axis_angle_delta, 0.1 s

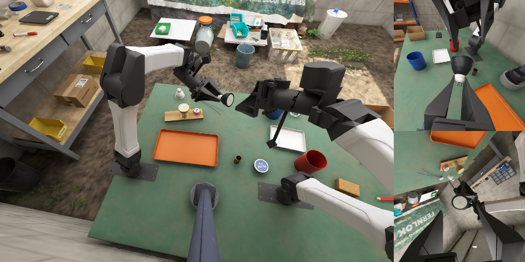R 264 -89 1034, 48 78 -40, -67 62 40, 75. L 322 -3 1003, -38 -83 -41, -88 46 -11, 20. Camera -93 11 1430, 51 9 -85, 17 -99 0

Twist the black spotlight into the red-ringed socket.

right position: 0.5 0.8 -0.3; rotation: -0.12 -0.33 0.94 0.5
left gripper: 1.6
